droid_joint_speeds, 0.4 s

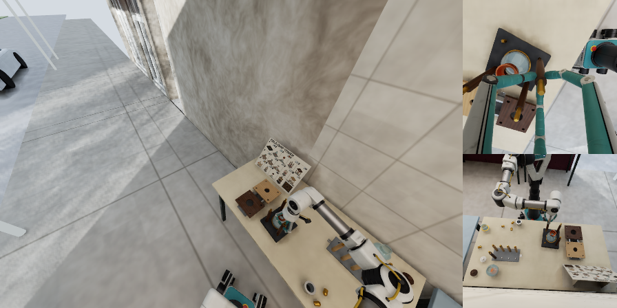R joints 83 33 -81 96 -96 95 92, 504 -59 208, 0 0 -100, -86 51 0, 17, tips 0 -13 199, 14 8 199, -13 8 199. Torso joints 405. Base. Camera 60 35 1150, 60 35 -71, 50 -87 0

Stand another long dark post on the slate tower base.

[-0.01, 0.00, 0.00, -0.01, -0.01, -0.01, -0.01, 0.99, 0.000, 0.000, 0.000, -0.002, 0.000, -0.003, 0.000, 0.000, 0.000, 0.000, 0.000, 0.000, 0.000]
